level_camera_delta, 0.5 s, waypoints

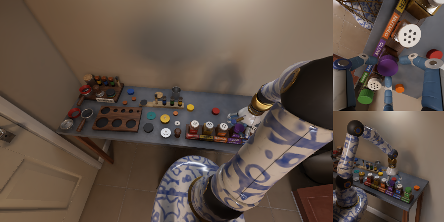R 363 599 324, -1 100 -1, 12 1 99, 53, tips 0 -35 136, 30 17 136, -30 17 136. Base. Camera 1519, 0 81 58, 100 0 0

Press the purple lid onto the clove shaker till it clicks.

R500484500502500499490t500505497i495498497m504498497 B500500500
